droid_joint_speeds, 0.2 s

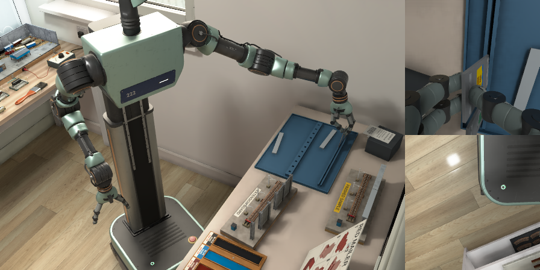R joints -49 1 107 0 -58 -90, 99 -240 670, 0 0 -100, -1 100 0, 126, tips 0 -75 146, 12 74 147, -12 74 147. L joints 25 52 47 48 -73 -8, 484 704 896, 21 10 -97, -88 -41 -24, 0, tips 0 4 143, 12 -12 148, -12 -11 148. Torso joints 782. Base. Camera 1397 -608 2139, -64 42 -64, 57 82 -4

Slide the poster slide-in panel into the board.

[0.00, 0.00, 0.00, 0.00, 0.00, 0.00, 0.00, 0.000, 0.000, 0.000, 0.000, 0.000, 0.000, 0.000, 0.000, 0.000, -0.52, 0.04, 1.17, -0.02, -0.31, 0.95, 1.00, 0.000, 0.000, 0.000, 0.000, 0.000, 0.000, 0.000, 0.000, 0.000, 0.000, 0.000, 0.000, 0.00]
